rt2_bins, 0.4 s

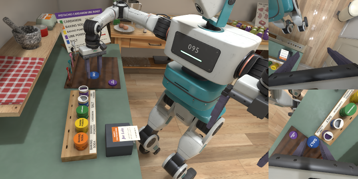R 361 -405 134, -1 0 -100, 100 -3 -1, 54. L 348 301 331, 0 0 -100, 0 100 0, 128. Base. Camera 757 314 684, -56 -56 -62, -76 64 11

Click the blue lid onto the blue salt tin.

0 186 174 146 127 128 131 167 128 128 128 128 128 128 0 128 128 128
